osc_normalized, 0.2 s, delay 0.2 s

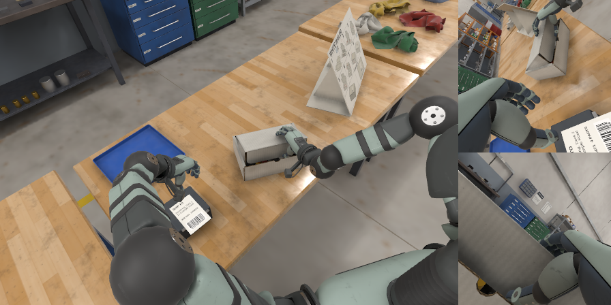R 595 -24 107, 58 18 -79, 81 -2 59, 66, tips 13 0 104, 18 78 105, 3 79 105, -10 80 102. L 467 307 204, 1 0 -100, -71 71 -1, 45, tips 13 -10 105, 17 -68 105, 4 -68 105, -10 -68 102. Base. Camera 24 268 814, 64 -12 -76, -26 -96 -7

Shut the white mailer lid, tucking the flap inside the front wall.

[0.003, -0.003, 0.001, 0.008, 0.122, 0.000, -0.49, 0.000, 0.034, 0.004, 0.002, 0.000, 0.006, 0.000, 0.000, 0.000, 0.000, -0.013, -0.001, 0.000, 0.000, 0.000, 0.000, 0.000, 0.000, -0.12, 0.000, 0.000, 0.000, 0.000, 0.000, 0.000, 0.000, 0.000, 0.000, 0.000, 0.000, 0.000, 0.000, 0.000, 0.000]
